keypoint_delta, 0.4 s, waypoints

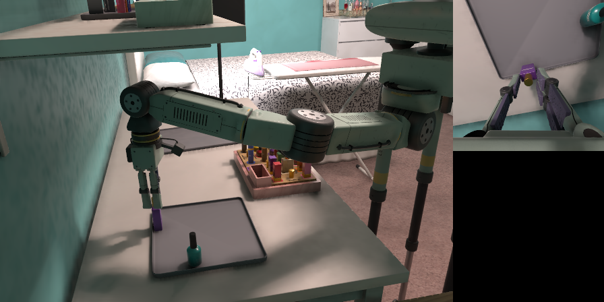R -194 451 786, 0 100 0, -7 0 -100, 31. Base. Camera 1344, -2 39 92, 100 4 0

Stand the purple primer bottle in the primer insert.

R500506500498500477502500523 B500500500
